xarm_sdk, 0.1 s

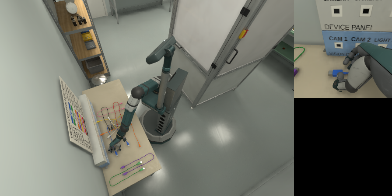R 60 686 24, -47 45 -76, 70 72 0, 14, tips 17 26 106, 17 67 107, 7 43 74. Base. Camera -295 735 1283, 30 -45 -84, -83 -56 1
arm.set_servo_cartesian([60.0, 685.6, 24.0, -179.8, -40.8, 135.8])
arm.set_gripper_position(126)
arm.move_thumb(17.1, 26.1, 105.9)
arm.move_index(17.4, 67.4, 107.1)
arm.move_middle(6.7, 43.2, 73.7)
base.move(0.0, 0.0, 0.0)

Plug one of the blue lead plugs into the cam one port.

arm.set_servo_cartesian([53.5, 691.5, 11.7, -179.8, -40.8, 136.3])
arm.set_gripper_position(110)
arm.move_thumb(17.1, 28.1, 105.9)
arm.move_index(17.4, 65.4, 107.1)
arm.move_middle(5.7, 43.2, 73.9)
